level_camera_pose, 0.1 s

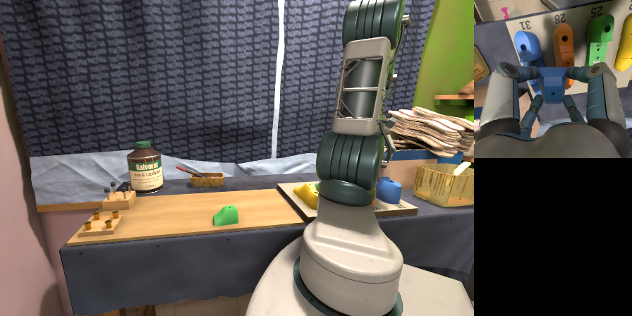R 426 188 702, -2 100 1, -71 -2 70, 65, tips 0 -43 157, 43 0 157, 0 41 157, -41 0 157. Base. Camera 324, 0 25 97, 100 -1 0
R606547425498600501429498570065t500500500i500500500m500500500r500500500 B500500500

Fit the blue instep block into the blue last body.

R615550426499600501422499562051t500513496i479502493m499479493r520502493
